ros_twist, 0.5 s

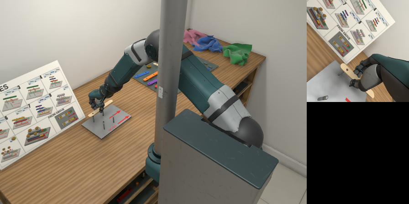R 75 665 71, 7 3 -100, -6 100 2, 15, tips 16 33 124, 24 62 125, 7 62 125. Base. Camera -495 -149 924, 59 50 -64, 66 -75 3

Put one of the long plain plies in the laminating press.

twist: {linear: {x: 0.000, y: 0.000, z: -0.004}, angular: {x: 0.00, y: 0.00, z: 0.00}}
gripper: {position: 0.000}
thumb: {thumb_x: 0.000, thumb_y: 0.000, thumb_z: 0.000}
index: {index_x: 0.000, index_y: 0.000, index_z: 0.000}
middle: {middle_x: 0.000, middle_y: 0.000, middle_z: 0.000}
cmd_vel: {linear: {x: 0.000, y: 0.000}, angular: {z: 0.000}}
